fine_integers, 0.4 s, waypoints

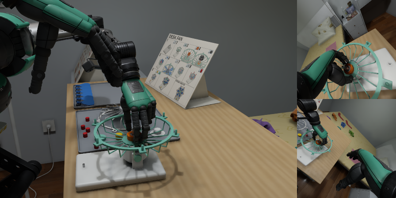R 419 -239 322, 0 0 -100, 91 42 0, 96, tips 15 -12 123, 21 106 124, 4 106 125, -13 107 122, -28 104 102. L 489 6 110, -1 1 -100, -48 88 1, 47, tips 15 -16 124, 24 -78 125, 6 -78 125, -10 -40 66, -21 -39 60. Base. Camera 540 -647 442, -2 94 -34, 100 2 -1
41946,-23922,32174,16976,26425,-23,9600,1496,-1207,12305,2110,10568,12423,397,10635,12532,-1253,10671,12162,-2815,10437,10222,48861,569,10966,7771,-30338,-156,4723,1494,-1572,12435,2357,-7779,12519,632,-7810,12539,-963,-3980,6559,-2130,-3944,5962,0,0,0

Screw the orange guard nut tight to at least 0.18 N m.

41963,-23936,32165,16974,26421,-23,9600,1492,-1200,12307,2112,10562,12425,393,10631,12533,-1256,10666,12164,-2816,10434,10224,48974,542,11001,18757,-25135,-24,4698,1482,-1593,12434,2357,-7820,12541,668,-7836,12519,-968,-3982,6557,-2094,-3944,5939,0,-14,-2
